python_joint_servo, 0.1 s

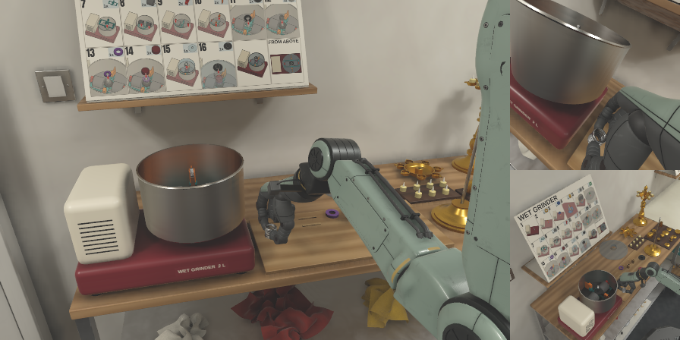R joints 41 -14 119 11 -67 0, 430 -218 86, 14 13 -98, 78 -63 3, 10, tips 22 36 128, 24 75 130, 8 53 81, -13 48 72. Torso joints 789. Base. Camera 115 381 562, 45 -78 -43, -87 -49 -3
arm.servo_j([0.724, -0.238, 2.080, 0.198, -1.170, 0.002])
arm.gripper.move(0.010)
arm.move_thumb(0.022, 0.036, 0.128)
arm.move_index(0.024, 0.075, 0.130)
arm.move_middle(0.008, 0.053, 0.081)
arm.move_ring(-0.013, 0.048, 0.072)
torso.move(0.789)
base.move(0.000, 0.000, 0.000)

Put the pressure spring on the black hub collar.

arm.servo_j([0.702, -0.226, 2.215, 0.157, -1.305, 0.111])
arm.gripper.move(0.000)
arm.move_thumb(0.022, 0.038, 0.127)
arm.move_index(0.025, 0.071, 0.129)
arm.move_middle(0.008, 0.053, 0.079)
arm.move_ring(-0.013, 0.050, 0.069)
